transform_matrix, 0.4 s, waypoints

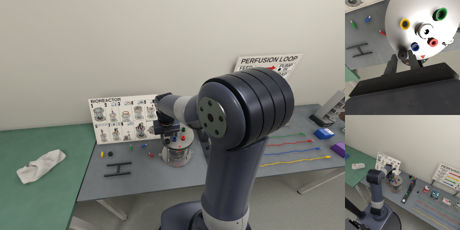R 420 125 223, 0 0 -100, 7 -100 0, 31. Base. Head -7 44. Camera 23 144 763, 72 -8 -69, -11 -99 0
matrix: 0.997 0.073 -0.002 0.420 0.073 -0.997 -0.002 0.125 -0.002 0.002 -1.000 0.223; gripper: 0.031
base: 0.000 0.000 0.000
head: -0.115 0.760

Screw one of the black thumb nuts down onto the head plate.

matrix: 0.994 0.111 -0.003 0.419 0.111 -0.994 -0.003 0.124 -0.003 0.003 -1.000 0.223; gripper: 0.001
